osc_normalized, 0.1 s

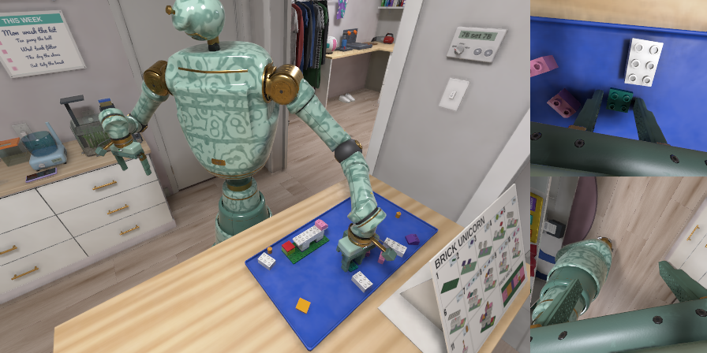R 241 -336 148, -3 0 -100, 0 -100 0, 110. L 334 522 19, 1 0 -100, 71 -71 0, 44. Base. Camera 826 426 686, -76 -27 -60, -32 95 -3

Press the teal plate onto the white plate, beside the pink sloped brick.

[0.000, 0.000, 0.000, 0.000, 0.000, 0.000, -1.00, 0.005, 0.000, 0.001, 0.000, 0.000, 0.000, 0.92, 0.000, 0.000, 0.000]
